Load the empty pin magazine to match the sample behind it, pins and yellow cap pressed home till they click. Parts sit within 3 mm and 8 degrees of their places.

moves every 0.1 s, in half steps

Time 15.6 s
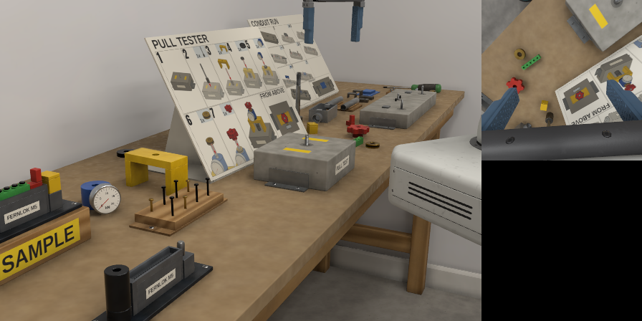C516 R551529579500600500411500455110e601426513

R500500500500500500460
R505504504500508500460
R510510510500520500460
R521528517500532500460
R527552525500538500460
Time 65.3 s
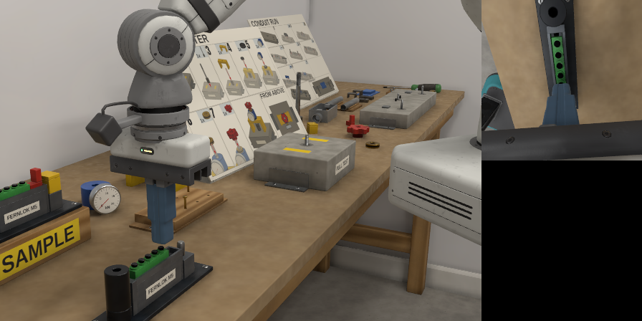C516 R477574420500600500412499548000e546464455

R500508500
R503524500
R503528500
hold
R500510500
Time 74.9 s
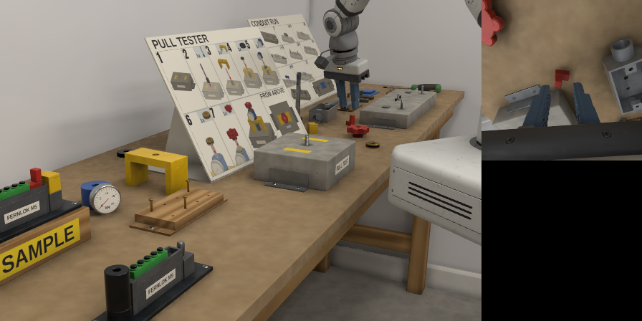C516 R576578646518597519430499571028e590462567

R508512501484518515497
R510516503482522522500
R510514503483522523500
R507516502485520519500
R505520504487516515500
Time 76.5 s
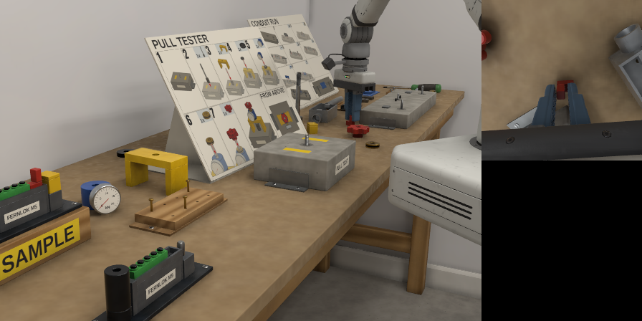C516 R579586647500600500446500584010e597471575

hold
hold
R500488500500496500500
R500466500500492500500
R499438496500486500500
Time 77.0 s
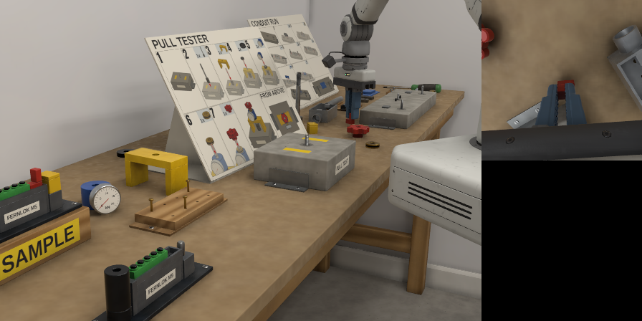C516 R579584647500600500444500583009e597470574

R496416488500482500500
R488406471500476500500
R477410450500470500500
R467426424500468500500
R458448406499470498500
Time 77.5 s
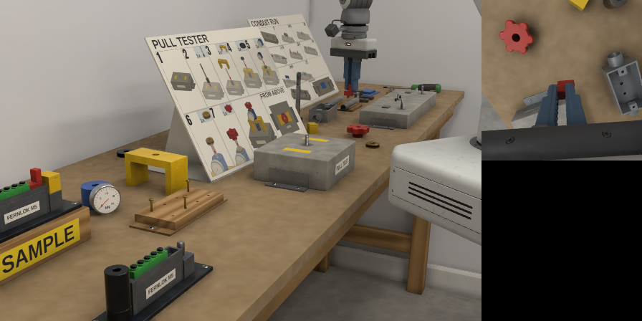C516 R574563638500600501427500569009e597454562

R455468396497474500500
R453478393497474500500
R453480393498474501500
R453480393500474500500
R453482393500474500500
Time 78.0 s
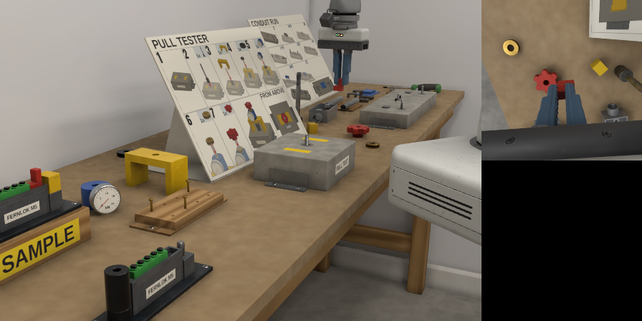C516 R563557611501600501414500550009e594441544

R453482393498474501500
R453480393498474501500
R453480393497476500500
R453480393499476498500
R451482394498474501500
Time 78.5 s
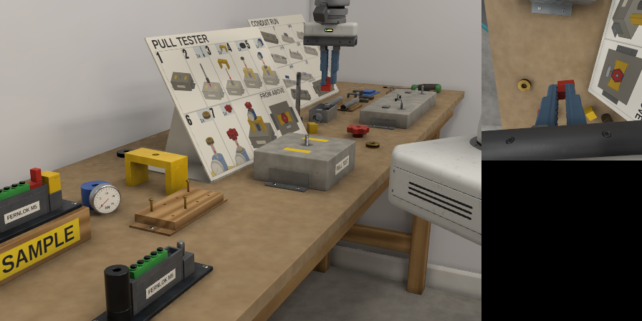C516 R551552584501600501405501530009e592433527

R453482393498474501500
R453482393498474501500
R453484393500474500500
R451486394500474500500
R451488394497476500500
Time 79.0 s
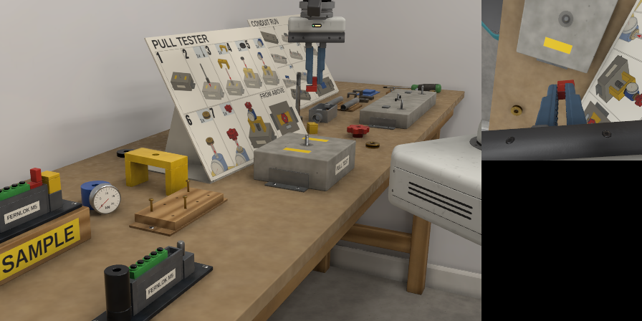C516 R539548557501600502400501508009e593428512

R451492394497476500500
R450494392498474501500
R451498391498474501500
R451500391498474501500
R450504392498474501500
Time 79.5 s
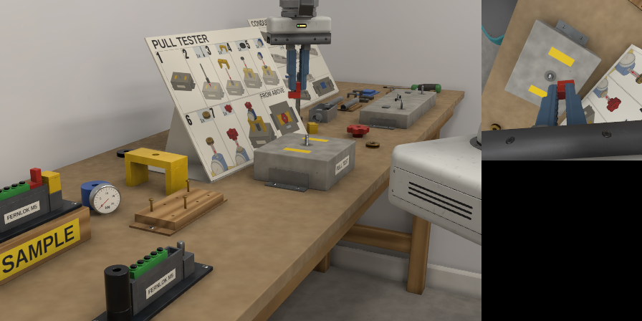C516 R527547530501600501401501485009e592427502

R448506393498474501500
R448510394497474500500
R450514392499474498500
R450516392500474500500
R450518392498476501500
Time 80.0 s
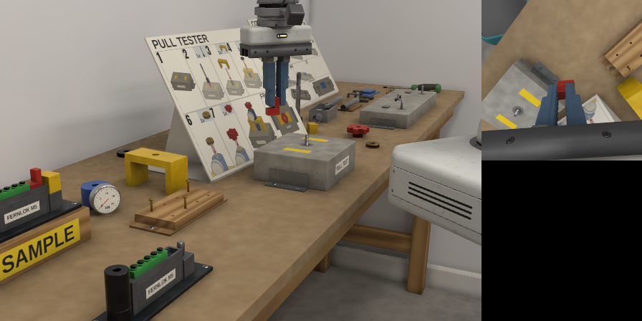C516 R515549503501600501407502463009e584429495

R450518392498476501500
R448520393498474501500
R448520393498474501500
R450520392497474500500
R450520392497474500500
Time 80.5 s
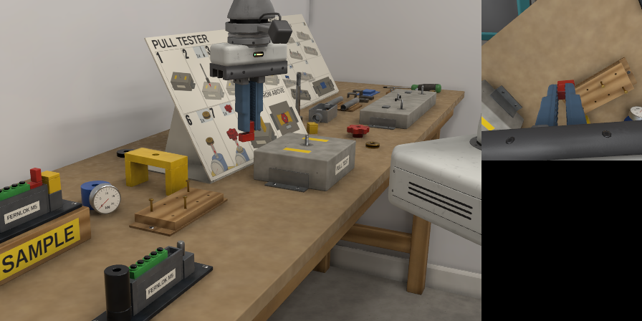C516 R503554476501600501417501444009e572434485

R448520391498474501500
R450520392498476501500
R450518392500476500500
R448520394500474500500
R450520392498474501500
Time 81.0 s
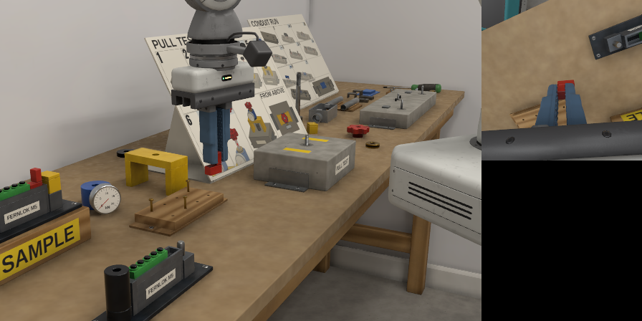C516 R490559449501600501432502427009e560443472

R451520394498474501500
R455522403498476501500
R461532414498476501500
R472538438498480501500
R484540467500484500500
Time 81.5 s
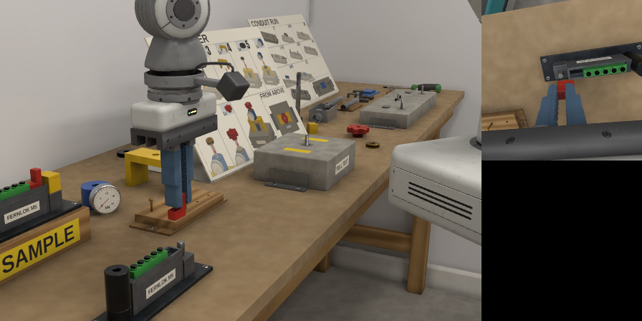C516 R480566426500600501449501414009e551456459

R493532488500490500500
R498518497
hold
hold
hold
hold
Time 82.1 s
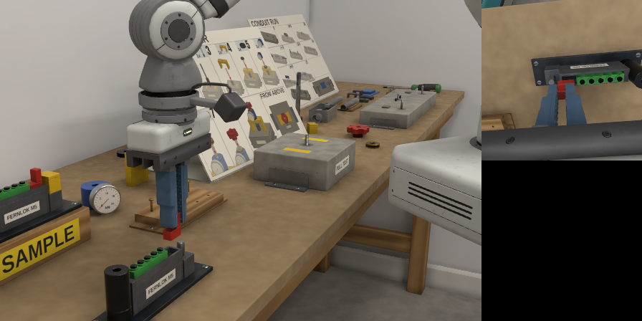C516 R479570425500600501453501412009e549459457

R500510503498500501500
R497520502
R497522500
R495514494
R497508492
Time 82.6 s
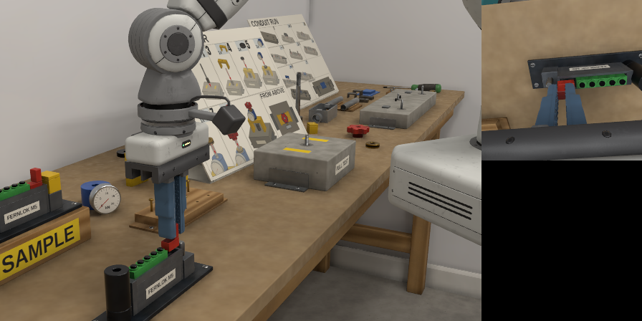C516 R479574424500600500453500412009e548461457

R495506494
R496510495
R499512498
R500510500
hold
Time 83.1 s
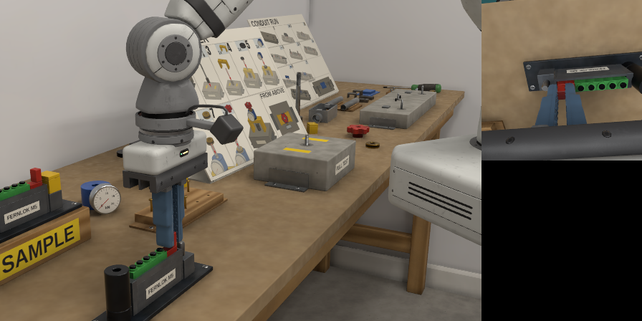C516 R478576423500600500453500412009e546463456

hold
hold
R500500500500500500510
hold
hold
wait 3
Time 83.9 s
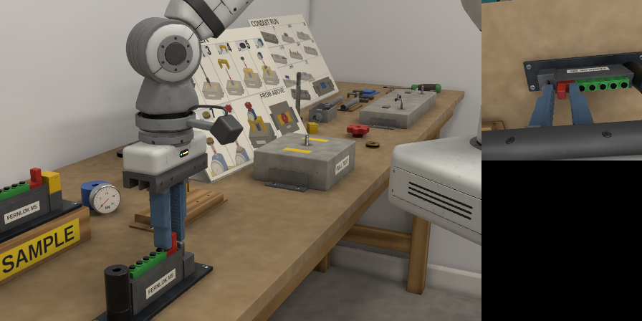C516 R478576424500600500453500412019e546463456

R501488502500500500522
R502466506500498500500
R507448519500494503500
R517442548501492504500
R530452581501492504500
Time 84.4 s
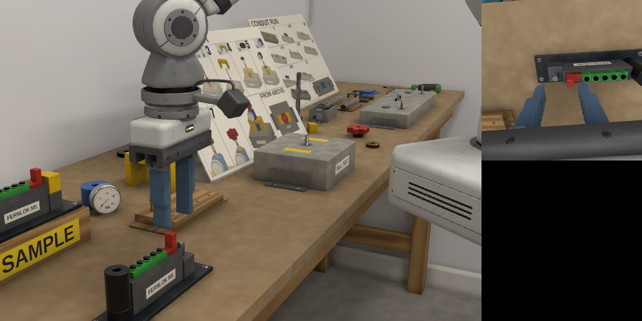C516 R480568428498600501455500410041e551456460

R537464600502490503500
R542474609502490503500
R543476611502490503500
R541476612502492503500
R543478611502490503500
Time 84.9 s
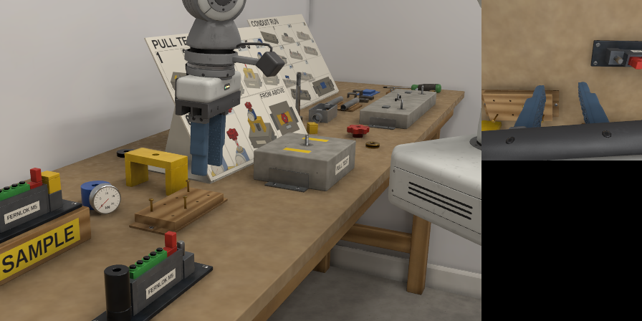C516 R489561452495600501462499407041e561442474

R543480611502490503500
R543478611502490503500
R541478612502492503500
R540478611502492503500
R543478611502490503500
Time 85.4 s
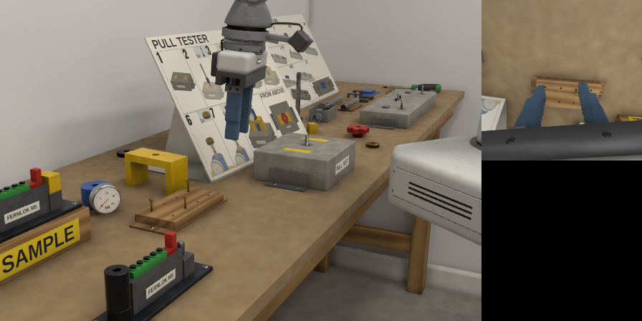C516 R499556480492600502470499405041e573433487

R543478611502490503500
R543482611501490504500
R540484611501492504500
R541488612502492503500
R541490612502490503500
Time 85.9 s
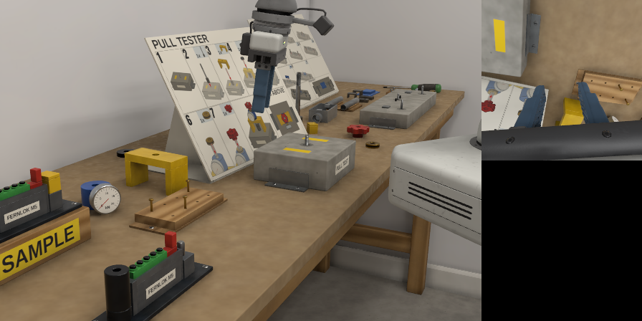C516 R511551511487599502479499402041e585428497

R541494612502490503500
R541498612501490504500
R541502612502490503500
R541504612502492503500
R540508613502492503500
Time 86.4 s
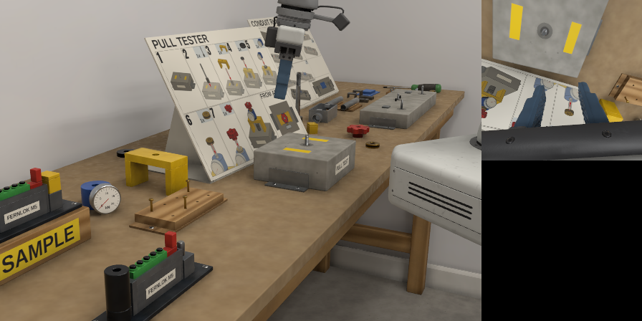C516 R521551539484599501488499401041e590428506

R541512612501490504500
R541516612501490504500
R541516612501490504500
R540518613501492504500
R540520613501492504500
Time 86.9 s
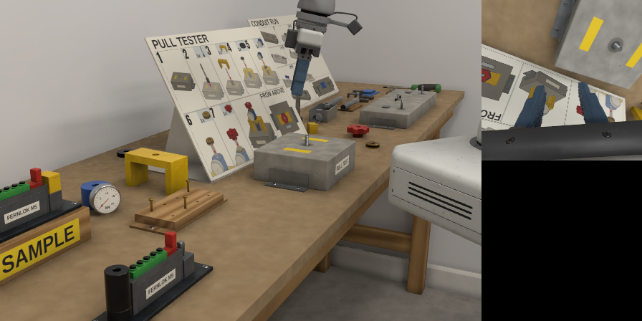C516 R532554567480598500496499400041e590431520

R538522612502492503500
R540522611502490503500
R540522611501490504500
R541522612501490504500
R541522612501492504500
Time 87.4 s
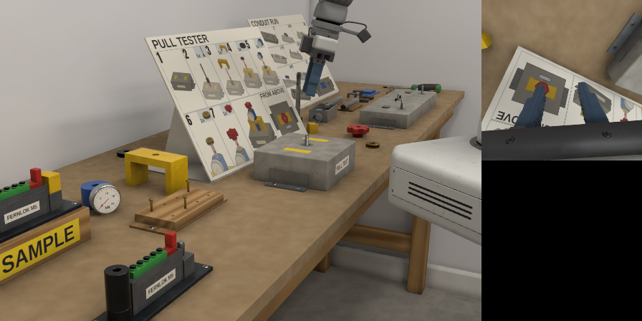C516 R541559592477597498503499400041e591438538

R542520609501492504500
R542522609501490504500
R539526609501490504500
R529538596501490504500
R516554573501490504500
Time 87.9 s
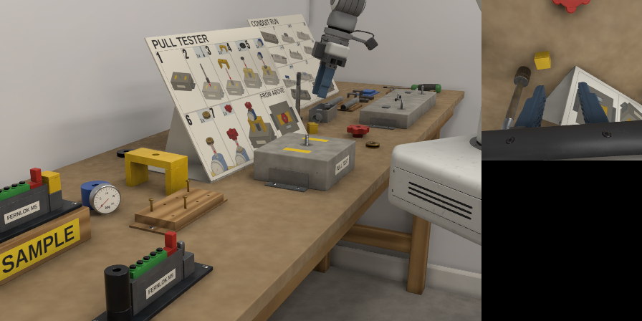C516 R551565620473596496512499401041e593451557

R503562546501492504500
R493556520
R492538506501498502500
hold
hold
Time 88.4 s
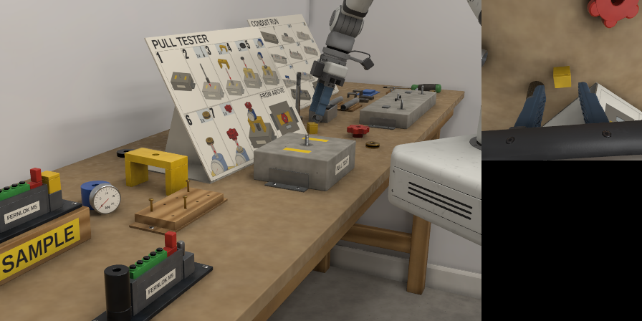C516 R551578628471596495517500401041e592460565

hold
hold
R496514498
R490526497
R489534496
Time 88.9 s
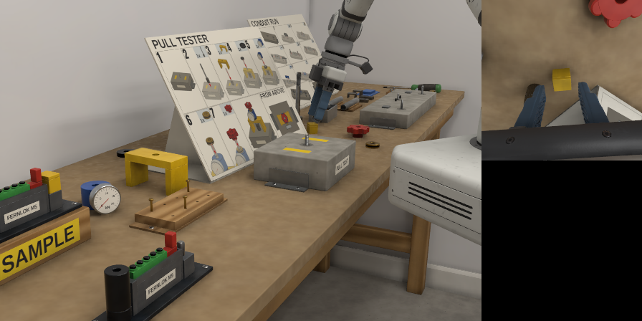C516 R550581627471596495517500401041e591461566

R490532497502500499500
R492528496
R490526497
R494516499
hold
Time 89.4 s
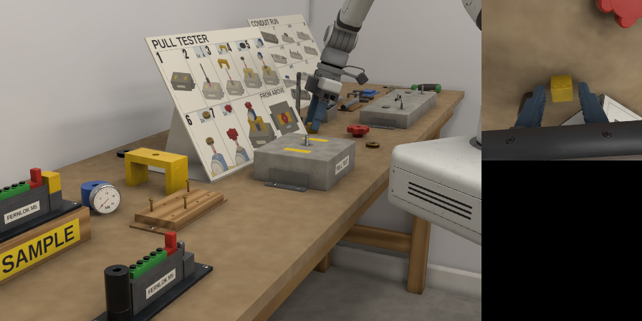C516 R548587627472596495517500401041e589465568

hold
hold
hold
R500500500500500500460
hold
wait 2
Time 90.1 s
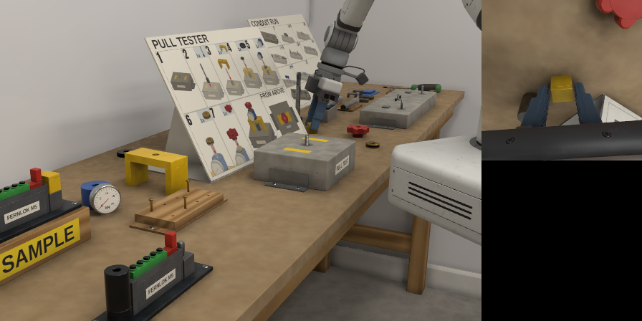C516 R549587627472596495517500401026e589465568

hold
hold
R503488500
R508468501500496500500
R517442499500494500500
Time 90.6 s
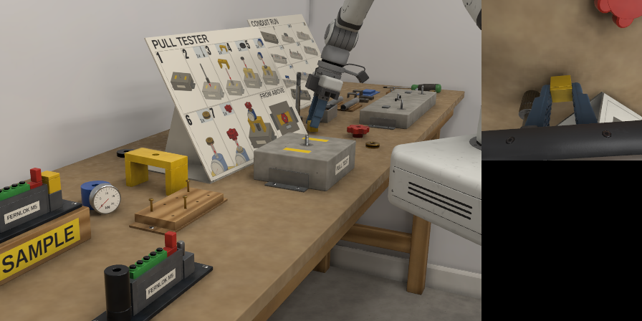C516 R549585627472596495518500402024e589464567

R522420496500490500500
R518408481500488500500
R508406458500486500500
R495420431500484500500
R478440409497484500500
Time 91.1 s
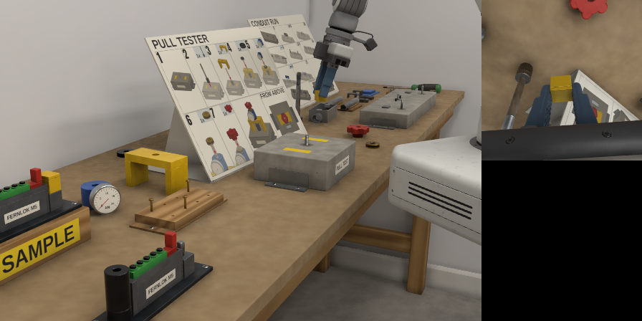C516 R552564620472596493528501404024e594449555

R466462397497486500500
R461474394500488500500
R460478392500488500500
R458478391498488501500
R460478392497488500500
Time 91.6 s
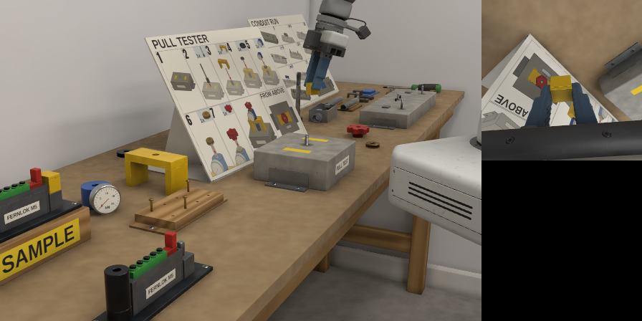C516 R543556593473596489539501408024e592438538

R460478392500488500500
R461478391500486500500
R460478392498486501500
R461478394497488500500
R460480392497488500500
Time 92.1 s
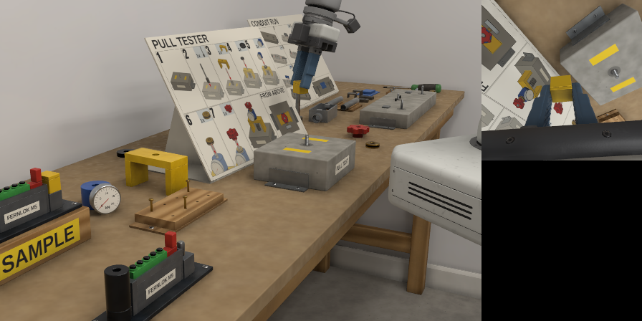C516 R533551566475596486548500412024e592431522

R460482392500488500500
R460484392498488501500
R460488392498488501500
R458490391498488501500
R459494391500486500500
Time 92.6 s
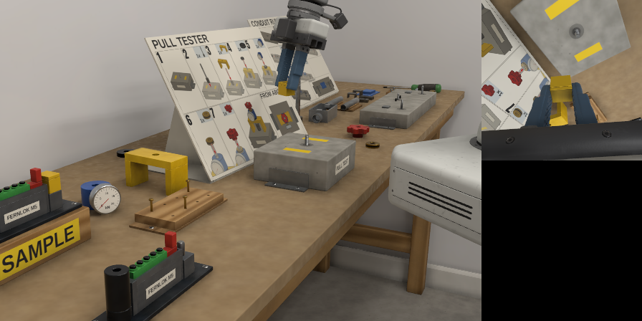C516 R522547539476596484557500418024e592428509

R458496391500486500500
R460502392498488501500
R459504391498488501500
R457508392498488501500
R457510392497488500500
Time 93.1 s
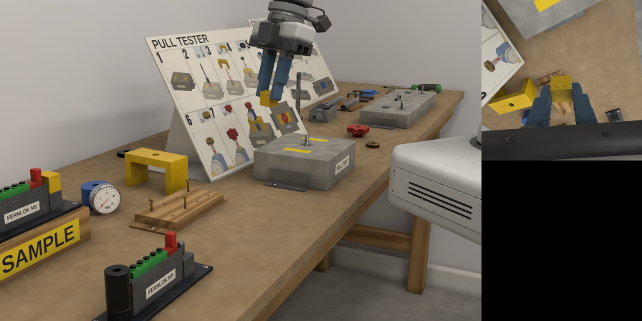C516 R513548514478596482565501424024e589427501

R458514393497488500500
R458516393500488500500
R460518392500488500500
R457520392498488501500
R458522393498486501500
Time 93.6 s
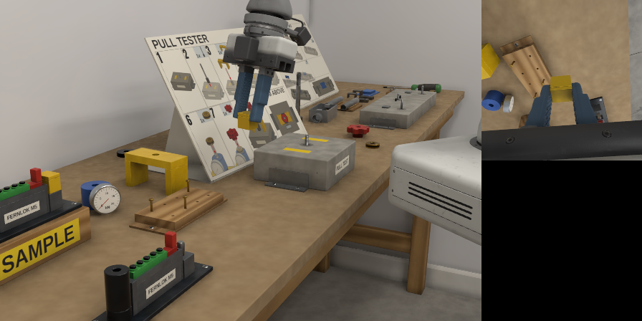C516 R502552484481596479573500432024e580430493

R457522395498488501500
R457520392498488501500
R457522392498488501500
R457522392500488500500
R458522393500488500500
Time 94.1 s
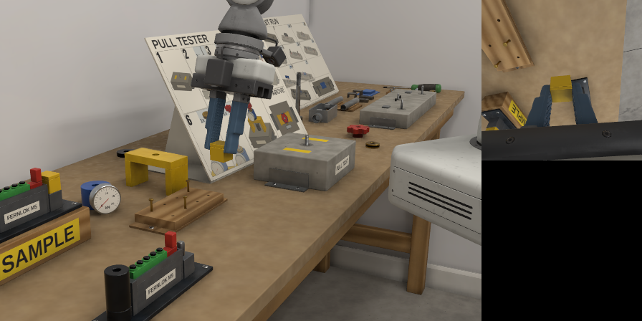C516 R493557460482596477580500440024e568436482

R458522393498488501500
R458522393498488501500
R461526401498488501500
R468536416500488500500
R478542442500490500500
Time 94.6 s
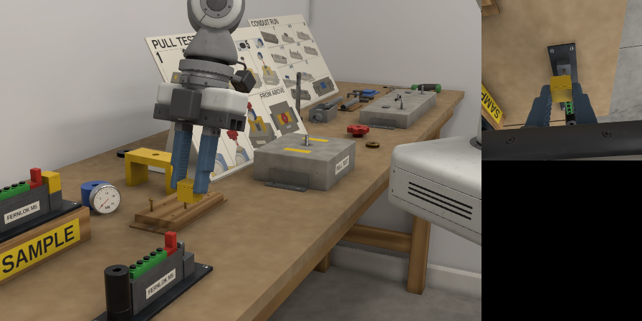C516 R483563434485596476586501448024e558446470

R487544470498492501500
R494534489
hold
hold
hold
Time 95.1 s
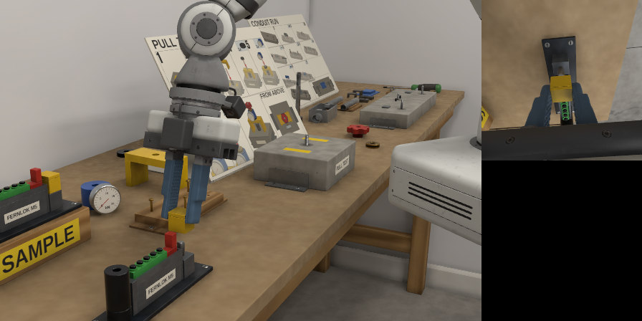C516 R481571428485596475588501452024e553451467

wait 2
R499504498
R498508497499498498500
R496512495
R499512498
R500512500
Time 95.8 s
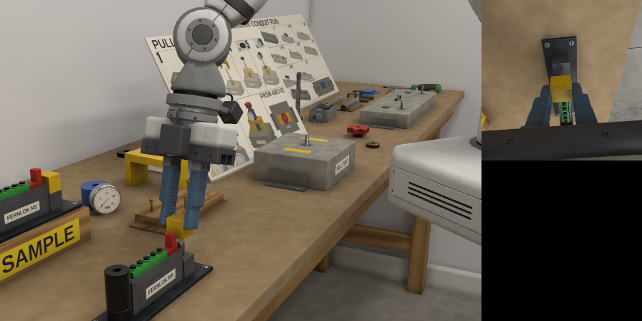C516 R481573428486596474588500453024e552452466

R500512500
R500512500
R500512500
R500512500
R500512500
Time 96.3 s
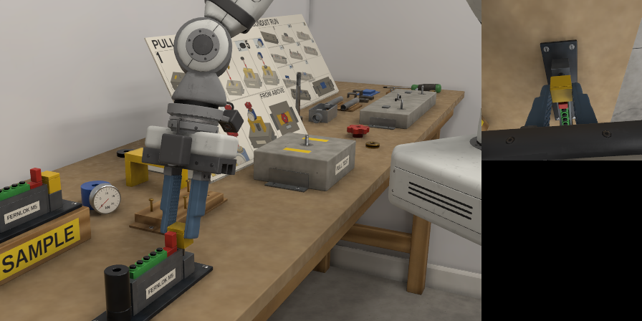C516 R481576428486596474588500453024e550454466

R500512500
R500512500
R500512500
R500512500
R500512500
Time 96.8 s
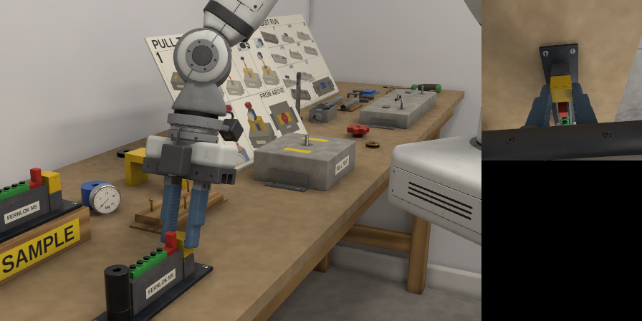C516 R481579427486596474588500453024e549455465

R500514500
R500518500
R498522501
R497502500500500500500
hold
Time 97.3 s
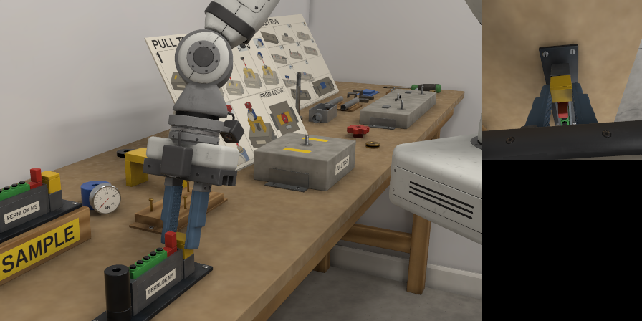C516 R481579427486596474588500453024e549455465

R498502501
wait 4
R498498501
R498496501
hold
hold
hold
R500500500
hold
hold
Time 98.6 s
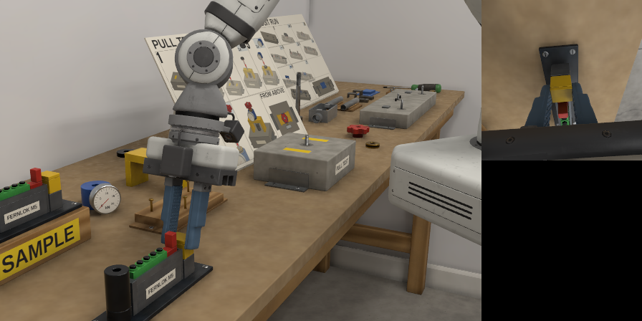C516 R481579427486596474588500453024e549455465

hold
R500500500500500500512
hold
hold
hold
R501492502502500499500
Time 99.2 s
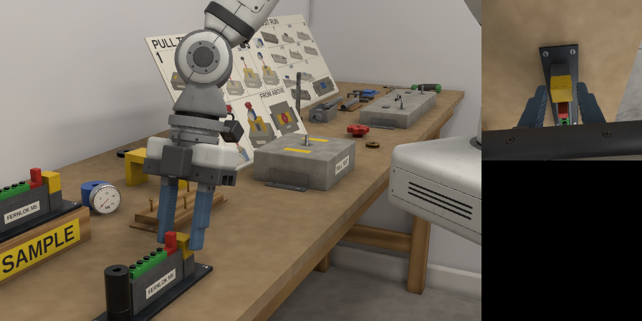C516 R481579427486596474588500453036e549455465

R501474502506500495500
R501452502514500492500
R500434500521500489500
R496426498525500486500
R494428492525500486500
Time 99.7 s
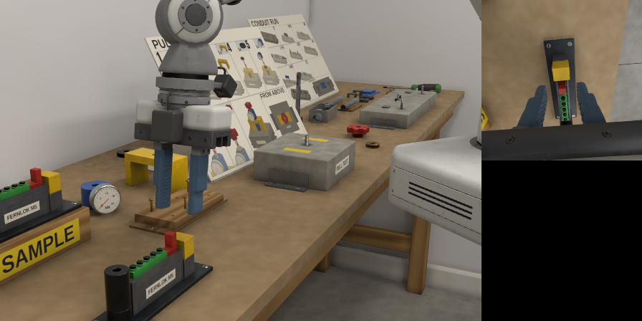C516 R481565427495599488588499453036e553452464

R492438486523500487500
R491452485518500491500
R493470488512500493500
R496486495
R499496498
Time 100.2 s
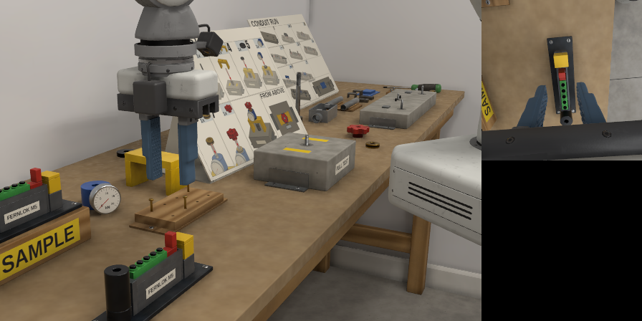C516 R479556425501600500588499453036e553454460

hold
hold
hold
hold
hold
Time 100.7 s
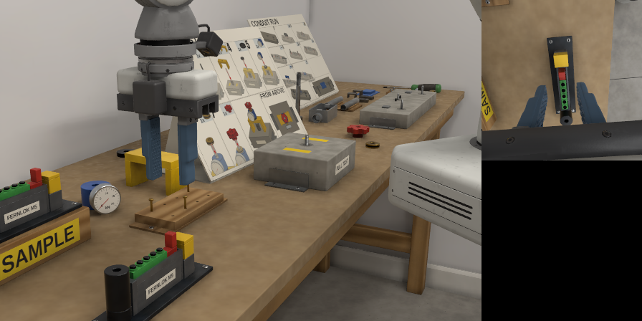C516 R479556424501600500588499453036e553454460

hold
hold
hold
hold
hold
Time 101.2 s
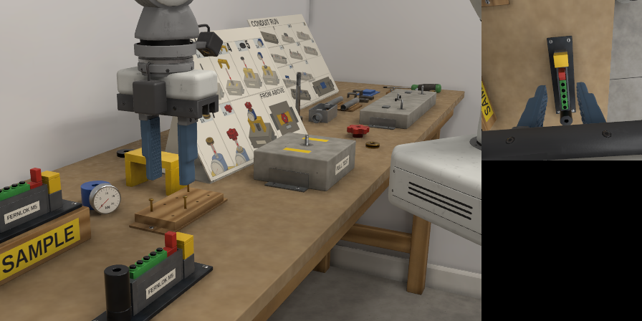C516 R479556424501600500588499453036e553454460

done
